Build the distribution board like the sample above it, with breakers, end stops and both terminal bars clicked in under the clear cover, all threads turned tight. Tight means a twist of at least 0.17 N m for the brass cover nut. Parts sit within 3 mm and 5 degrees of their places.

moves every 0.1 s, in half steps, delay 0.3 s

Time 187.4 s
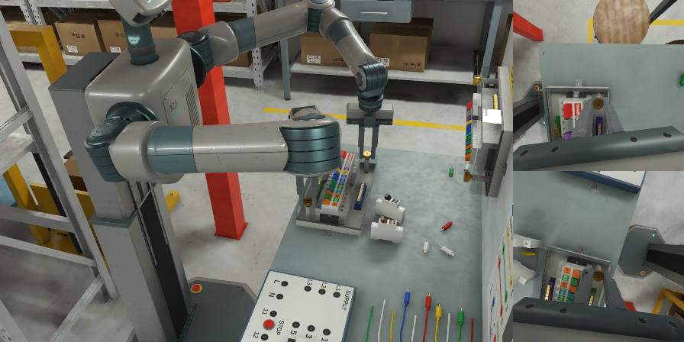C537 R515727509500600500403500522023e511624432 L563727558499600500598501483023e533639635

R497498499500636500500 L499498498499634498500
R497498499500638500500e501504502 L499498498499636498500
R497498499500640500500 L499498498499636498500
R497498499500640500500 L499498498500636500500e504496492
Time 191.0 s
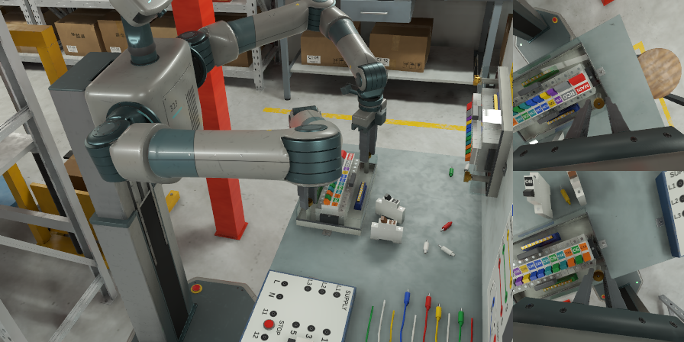C537 R515728509500600499426499433034e512628431 L563727558500600500560500580034e533638635

R499500498500410500500 L497498499500412500500
R497498499500378500500 L497498499500382500500
R497498499500366500500e500498500 L497498499500368500500e503500497
R497498499502362499500 L497498499500364500500
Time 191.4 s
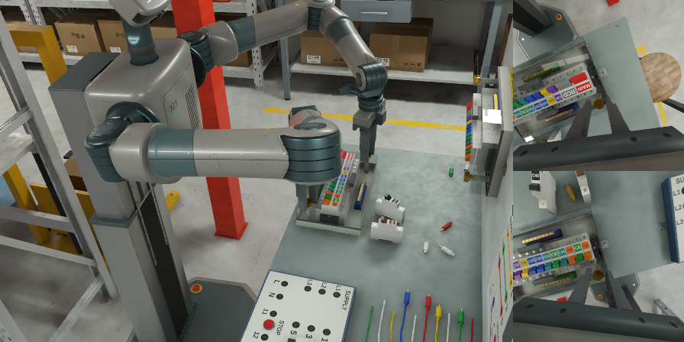C537 R515728509500600499443499418034e512627431 L563727558500600500542500591034e533638635

R497498499502360499500 L497498499500364500500
R497498497500360500500e499496498 L497498499500364500500
R497498499500360500500 L497498499500362500500
R497498499500360500500e499494504 L497496499500362500500e505500496
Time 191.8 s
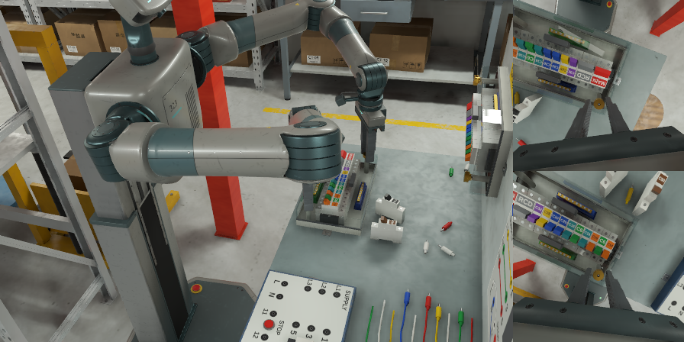C537 R515727509500600500518500402034e511627431 L563727558500600500466500594034e533638635

R497498499500360500500 L497498499500362500500
R497498499500360500500 L497498499500364500500
R497498499500360500500e500498500 L497498499500364500500e503500497
R497498499500360500500 L497498499500364500500
